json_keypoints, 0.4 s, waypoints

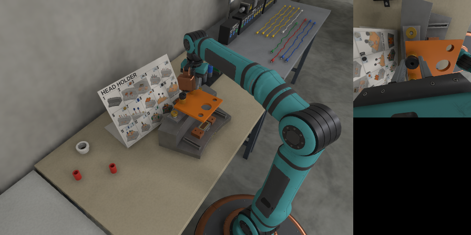R 618 96 222, 0 0 -100, -71 -71 0, 33. Base. Camera -211 488 949, 65 -24 -72, -35 -94 1
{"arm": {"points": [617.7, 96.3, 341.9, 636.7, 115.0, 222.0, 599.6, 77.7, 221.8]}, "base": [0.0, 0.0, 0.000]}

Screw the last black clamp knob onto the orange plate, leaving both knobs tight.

{"arm": {"points": [617.8, 96.4, 341.8, 627.7, 93.9, 221.9, 608.2, 98.2, 221.8]}, "base": [0.1, 0.0, 0.000]}
